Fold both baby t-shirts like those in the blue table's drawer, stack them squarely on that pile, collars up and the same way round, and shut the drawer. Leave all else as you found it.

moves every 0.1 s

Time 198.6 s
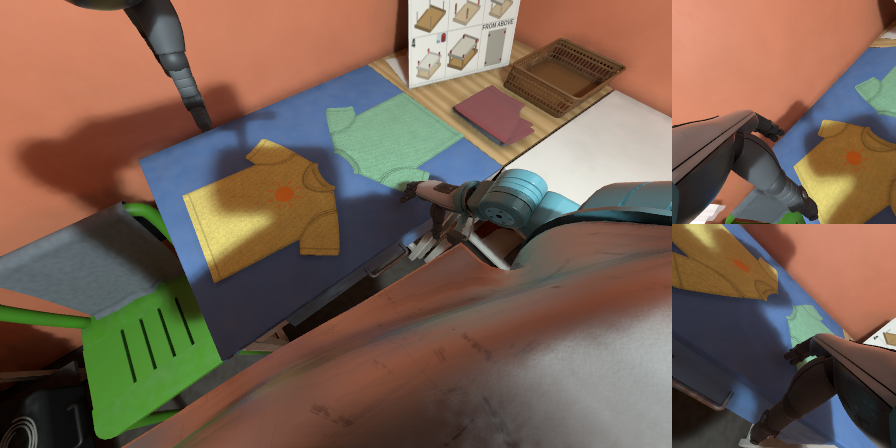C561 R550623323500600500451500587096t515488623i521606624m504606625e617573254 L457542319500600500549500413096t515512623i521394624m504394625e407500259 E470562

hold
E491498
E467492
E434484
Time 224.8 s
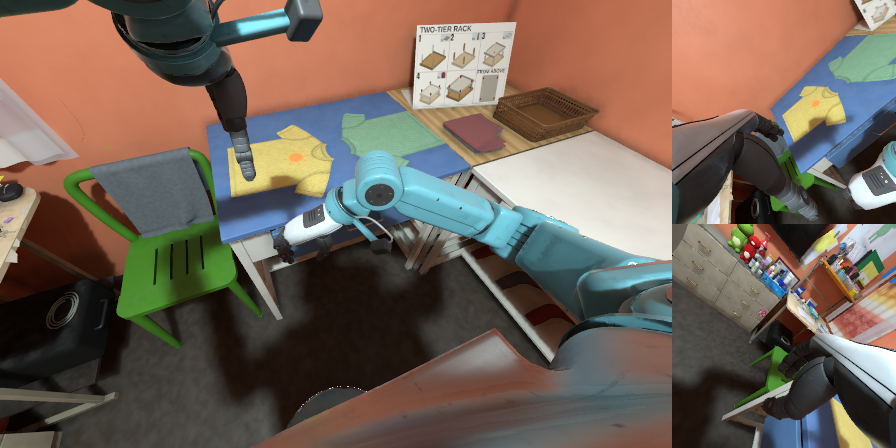C551 R483604313491600503401491487043t515518625i521576625m504576625e578582309 L469545321500600500537500407096t515512623i521394624m504394625e411503268 E478552

R474494484498485491500
R480496488499489493500
R490498494
hold
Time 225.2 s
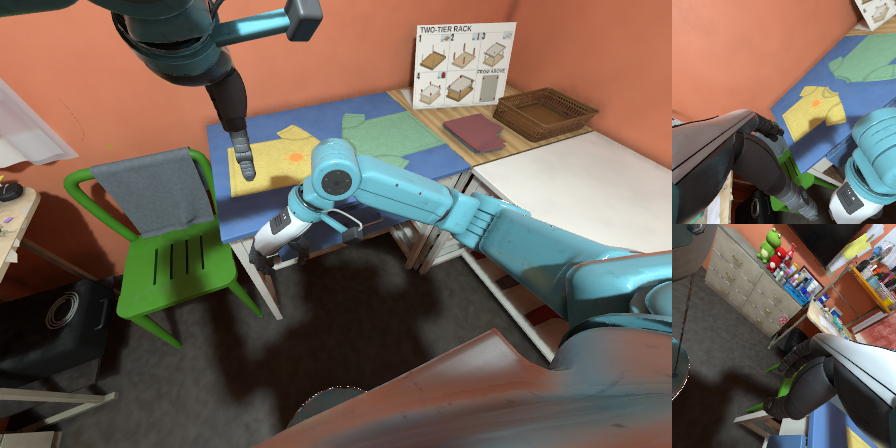C551 R475603308500600501404501471043t515518625i521576625m504576625e564579314 L469545321500600500537500407096t515512623i521394624m504394625e411503268 E478552

R501500500
hold
hold
L501500500500500499500
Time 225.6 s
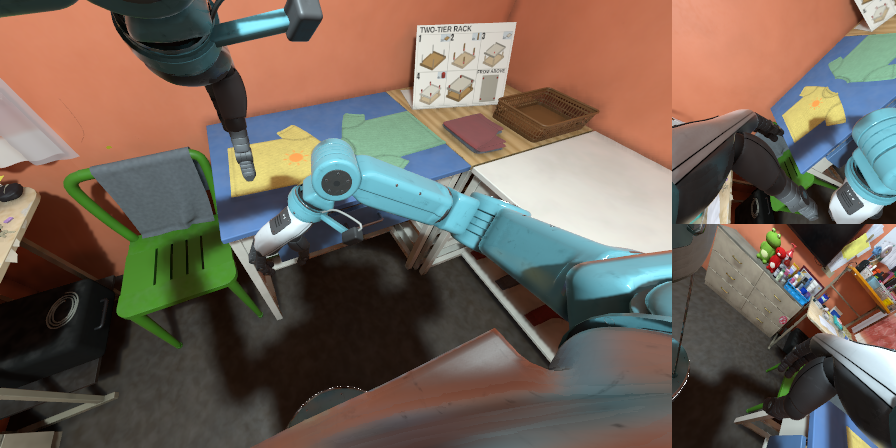C551 R476603308500600501404500472043t515518625i521576625m504576625e564580314 L469545321500600500537500407096t515512623i521394624m504394625e411503268 E478552

L503501501500498496500
L506503503499497493500
L510504505498495489500
L514505507497493485500
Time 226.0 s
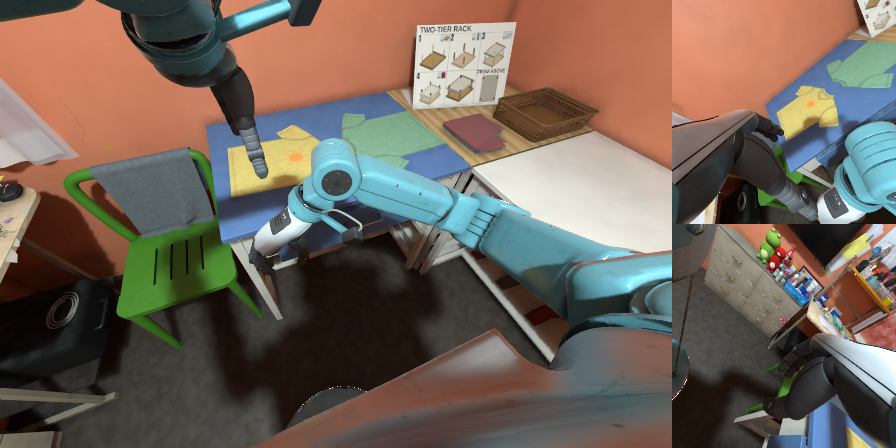C551 R476603308500600501404500472043t515518625i521576625m504576625e564580314 L472546322509600499540495409096t515512623i521394624m504394625e411505269 E478552

L516506508496491480500
L519506510495490477500
L520506511494488474500
L522506512492486471500
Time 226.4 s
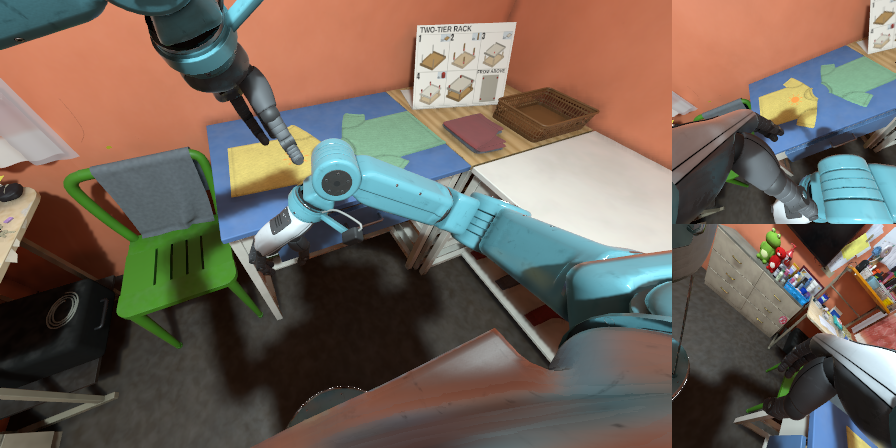C551 R476603308500600501404500472043t515518625i521576625m504576625e564580314 L482548326545589495549471418096t515512623i521394624m504394625e410512272 E478552

L522507514490485470500
L521508515489485469500
L520510516487485468500
L518511517485484468500
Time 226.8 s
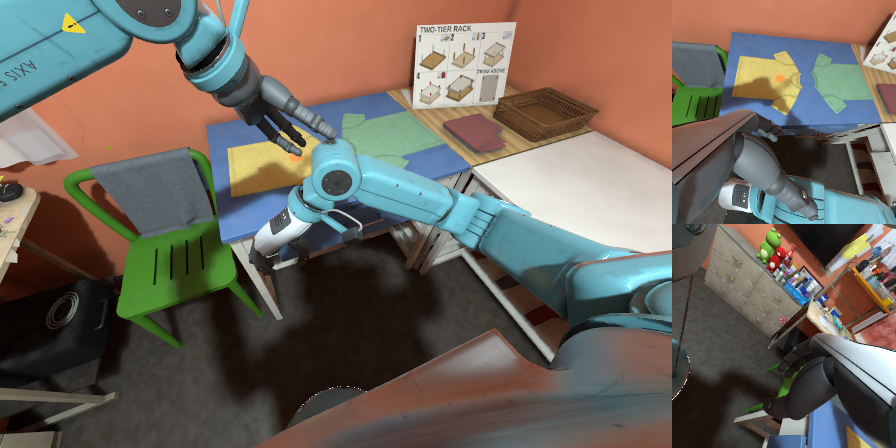C551 R476603308500600501404500472043t515518625i521576625m504576625e564580314 L492550333580559495544436437096t515512623i521394624m504394625e409525275 E478552

L516513519484483467500
L513514521483482466500e500546501
L508517523481481465500e502550499
L503520526479480465500e504551496
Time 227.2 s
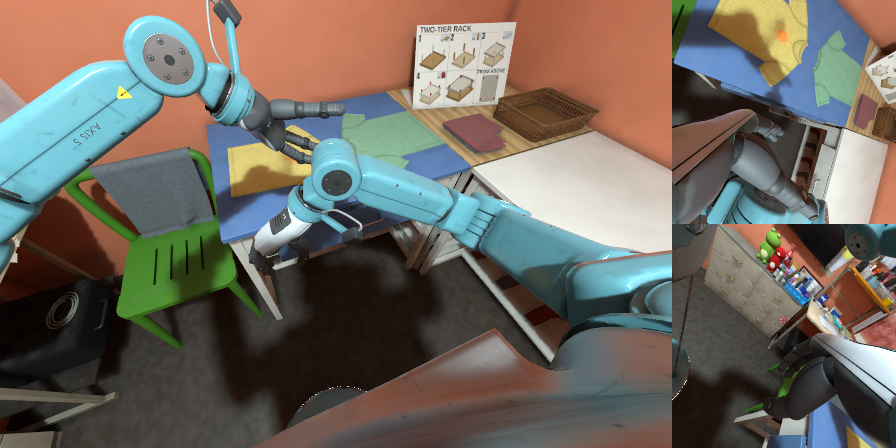C551 R476603308500600501404500472043t515518625i521576625m504576625e564580314 L497555342598515509517407467096t515512623i521394624m504394625e410543276 E478552

L497525528476478464500e505551492
L490530530474475463500e506552488
L484534532473472461500
L479534533473470458500
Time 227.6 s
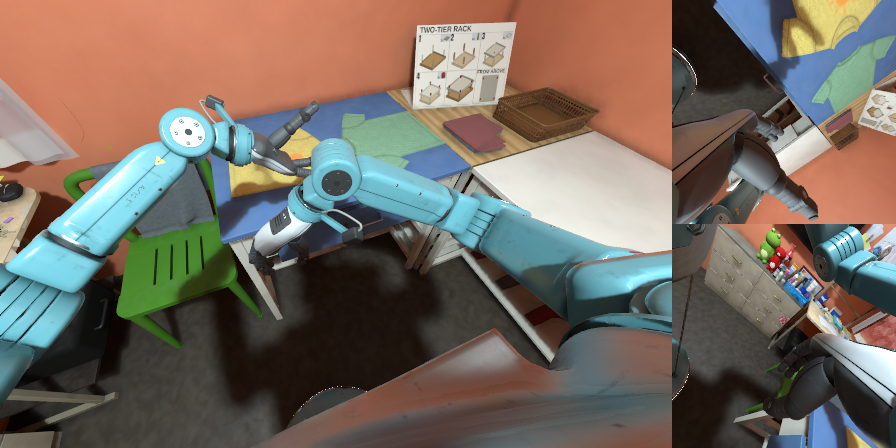C551 R476603308500600501404500472043t515518625i521576625m504576625e564580314 L492566357584474547469405502096t515512623i521394624m504394625e412564271 E478552

L476524532477469455500
L475503528484469456500e509537481
L476480522493472460500e506524486
L476460515500475464500e504514491
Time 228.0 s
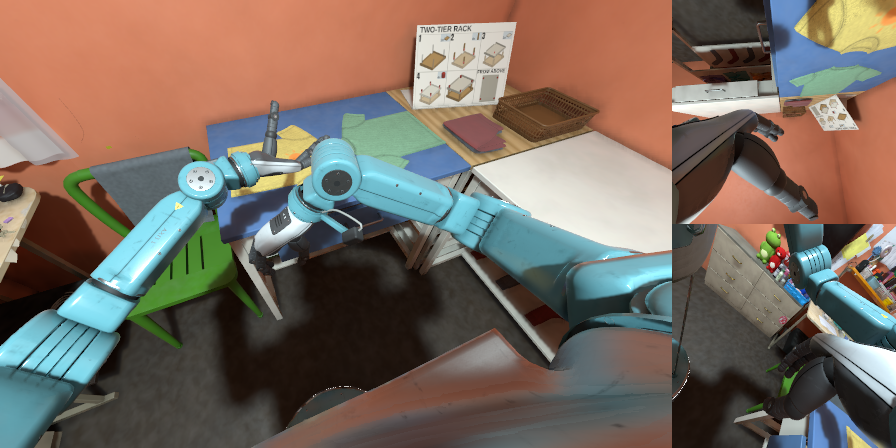C551 R476603308500600501404500472043t515518625i521576625m504576625e564580314 L480563369533449580420440495096t515512623i521394624m504394625e416579264 E478552

L475449508503477465500e504509494
L473443501505479466500
L470444494506480466500
L467448488506481466500
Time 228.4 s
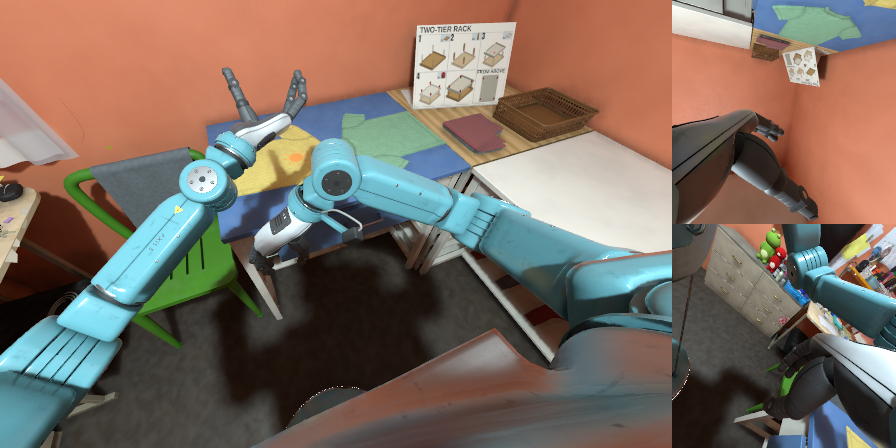C551 R476603308500600501404500472043t515518625i521576625m504576625e564580314 L466541369481442579407485467096t515512623i521394624m504394625e417581263 E478552

L464455484505482466500
L462464482503484465500e507505500
L460476482499484465500e502500502
L460489485493485467500e499494504
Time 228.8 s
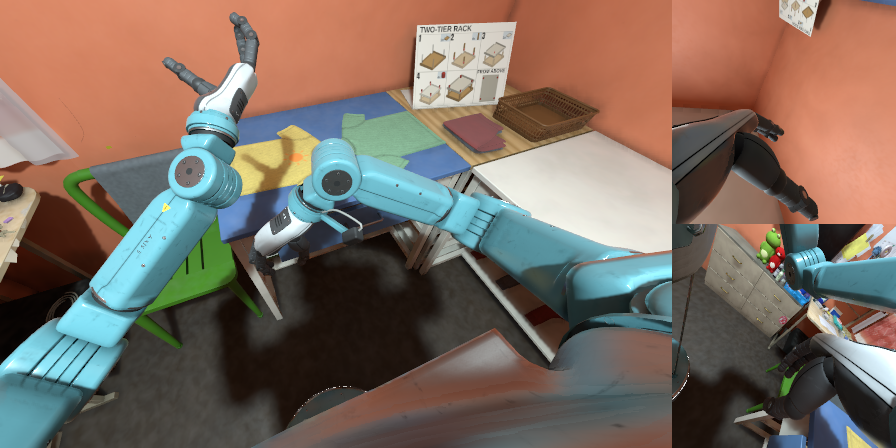C551 R476603308500600501404500472043t515518625i521576625m504576625e564580314 L448530362438462569421529446096t515512623i521394624m504394625e418582262 E478552

L467504494486489473500e497490506
L478515505480494482500e495486508
L488520512478499490500e494484509
L495520515478503496500e493483509
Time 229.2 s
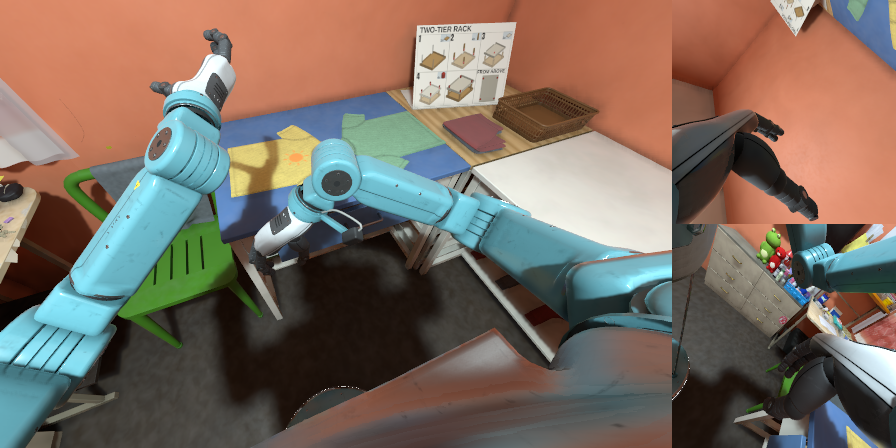C551 R476603308500600501404500472043t515518625i521576625m504576625e564580314 L439538364428497570433529432096t515512623i521394624m504394625e416578265 E478552

L499519514479506499500e492483508
L502517513480508499500e492483507
L502516511481509499500e492484506
L502517508482510497500e493485505
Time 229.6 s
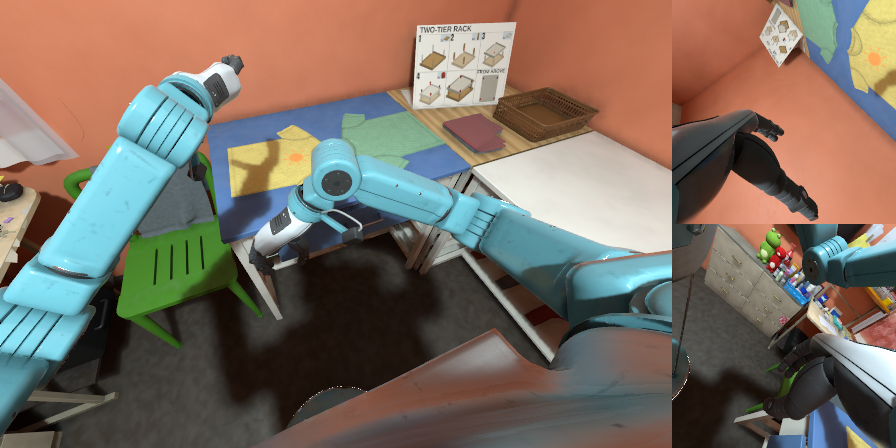C551 R476603308500600501404500472043t515518625i521576625m504576625e564580314 L440546370437518575425510434096t515512623i521394624m504394625e413571268 E478552

L500519505482509495500e493488503
L498521503482507491500
L496525501482505488500
L493529499481502485500
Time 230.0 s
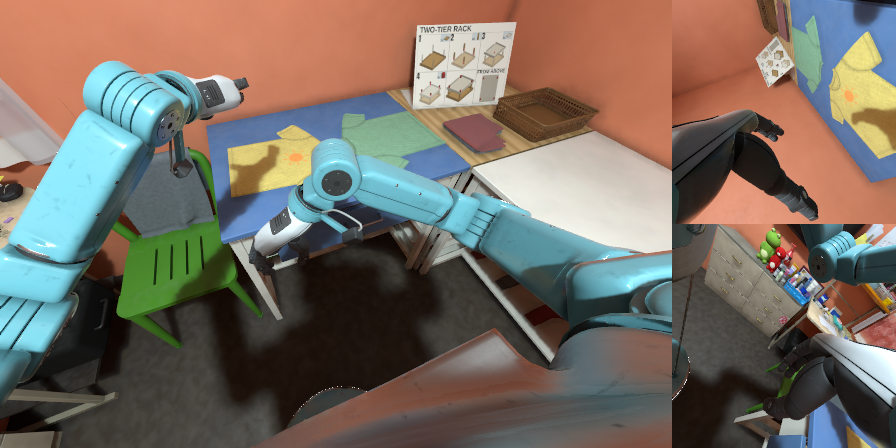C551 R476603308500600501404500472043t515518625i521576625m504576625e564580314 L440556370448545572420504440096t515512623i521394624m504394625e411567269 E478552

L491533495480499481500
L491537492479497478500
L490539489479495476500
L491540487478492475500e497505496
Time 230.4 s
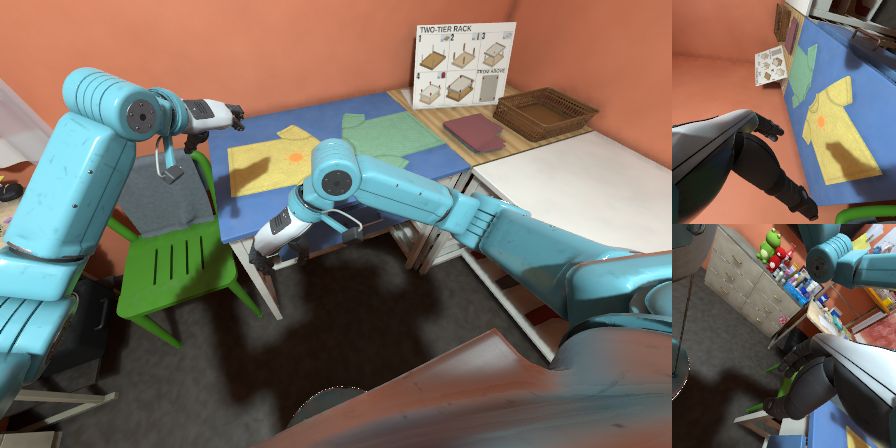C551 R476603308500600501404500472043t515518625i521576625m504576625e564580314 L436573366464578551426510434096t515512623i521394624m504394625e410568268 E478552

L492538485478491475500
L494535484480490477500
L495531484482491480500
L497525486485492484500
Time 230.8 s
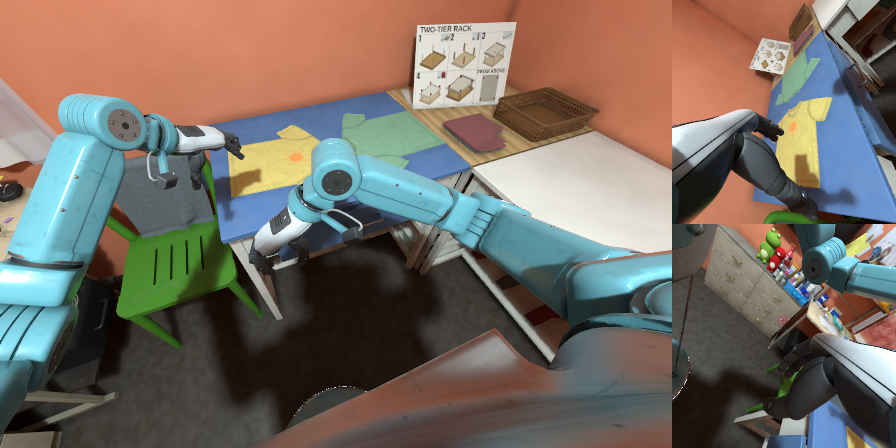C551 R476603308500600501404500472043t515518625i521576625m504576625e564580314 L435588358487596523439511422096t515512623i521394624m504394625e410571266 E478552

L498519489488494487500
L500512492492496491500
L500507495495498495500
L500503498498499498500
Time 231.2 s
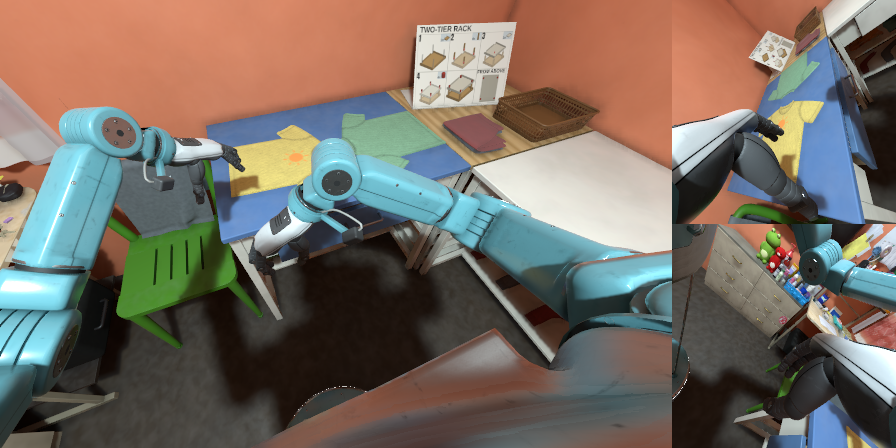C551 R476603308500600501404500472043t515518625i521576625m504576625e564580314 L435592355497599512444509417096t515512623i521394624m504394625e410573265 E478552

hold
hold
B503500499
B510499496
B520497492
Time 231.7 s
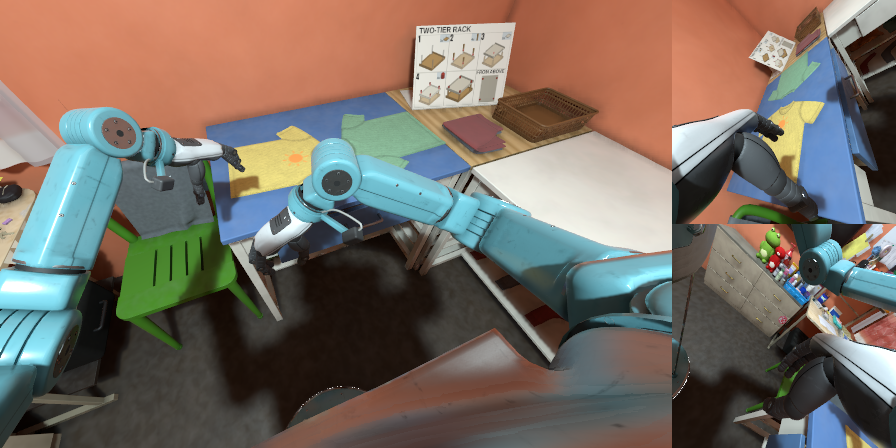C551 R476602309500600501404500472043t515518625i521576625m504576625e564580315 L435592355498599513444509417096t515512623i521394624m504394625e410573266 E478552

B530495488
B539493484
B547491481
B554490478
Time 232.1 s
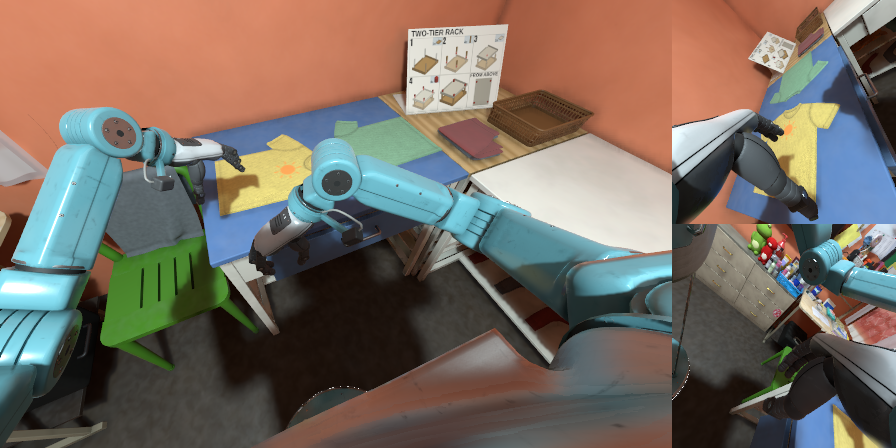C551 R476602308500600501404500472043t515518625i521576625m504576625e564580314 L435592355498599513444509417096t515512623i521394624m504394625e410573266 E478552

B560489476
B564489474
B566488474
L500500500 B566488473
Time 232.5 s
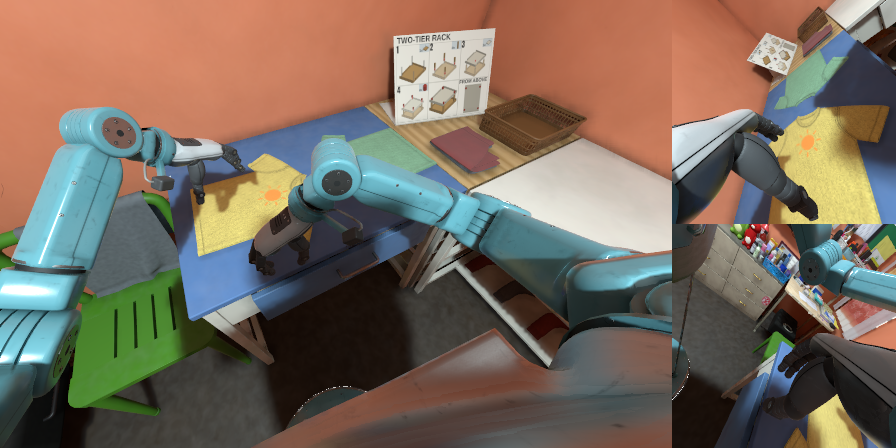C551 R476603308500600501404500472043t515518625i521576625m504576625e565580314 L435592355498599512444509417096t515512623i521394624m504394625e410573265 E478552

B565488474
B562489475
B558490476
B552491478
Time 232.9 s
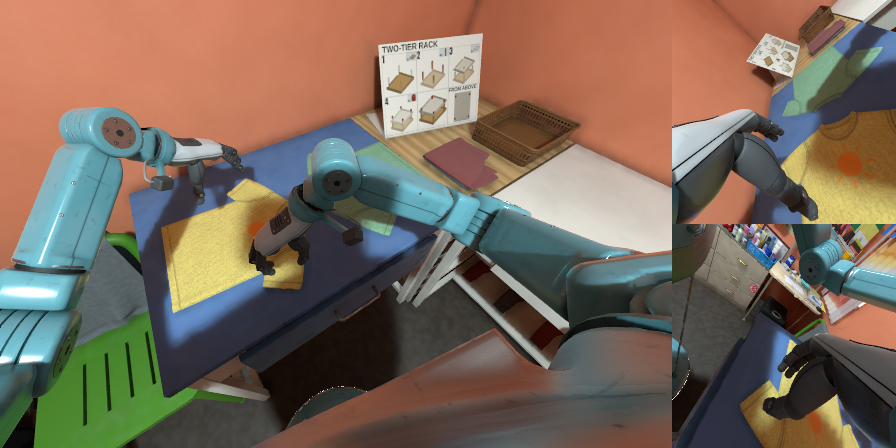C551 R476603308500600501404500472043t515518625i521576625m504576625e565580314 L435592355498599512444509417096t515512623i521394624m504394625e410573265 E478552

B545492482
B537493485
B527495489
B517497493
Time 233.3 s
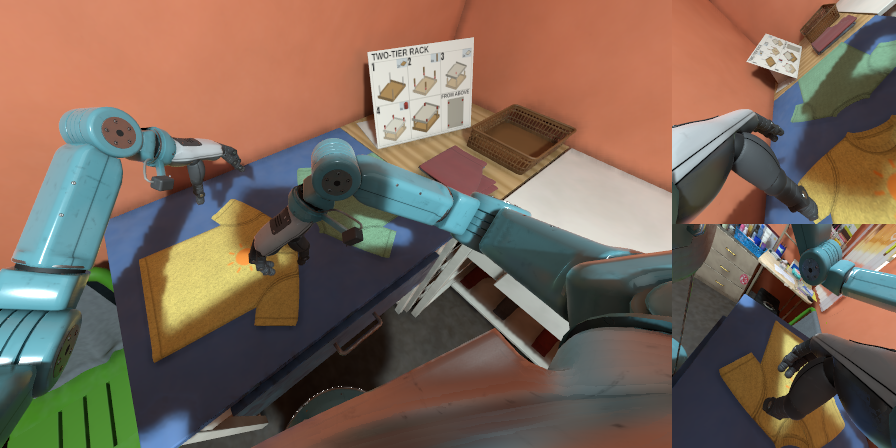C551 R476603308500600501404500472043t515518625i521576625m504576625e564579313 L435592355498599512444509417096t515512623i521394624m504394625e410573265 E478552

B507499497
hold
hold
B501500500 E507501
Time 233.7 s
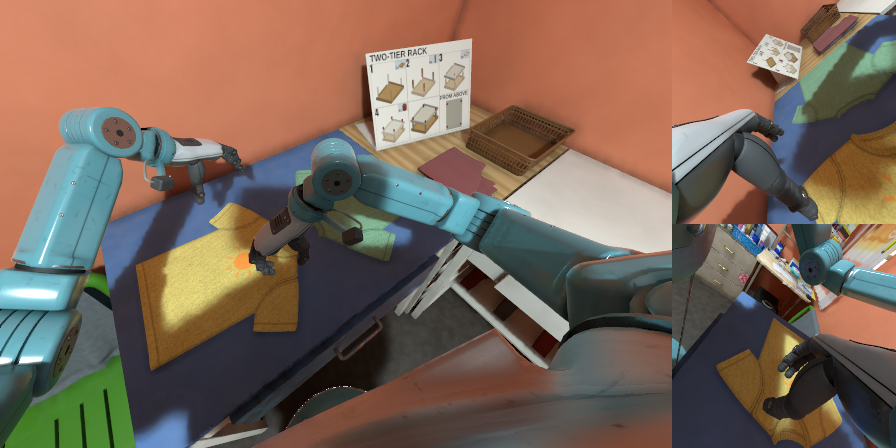C551 R476603308500600501404500472043t515518625i521576625m504576625e564580314 L435592355498599512444509417096t515512623i521394624m504394625e410573265 E478552

E528504
E556508
E577511
E578510
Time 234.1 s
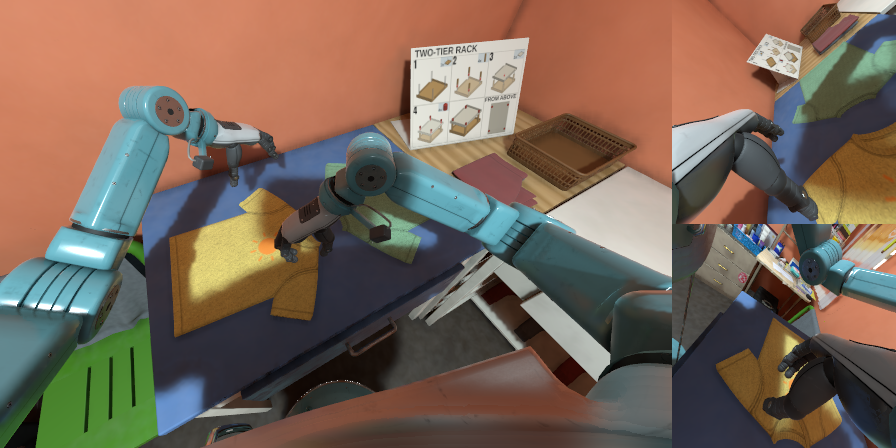C553 R490602312500600501400500490043t515518625i521576625m504576625e578579301 L459592365500599513430509429096t515512623i521394624m504394625e418572282 E489554

E556507
hold
hold
hold
